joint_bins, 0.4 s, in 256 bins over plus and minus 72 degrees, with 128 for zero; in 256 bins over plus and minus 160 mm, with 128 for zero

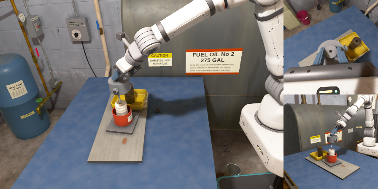R joints -2 18 97 -46 37 -110, 695 -78 262, 55 -42 -72, -60 -80 0, 33. Torso joints 472. Camera 592 709 679, 2 -84 -55, -99 4 -9

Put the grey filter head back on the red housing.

128 131 125 129 128 127 0 128
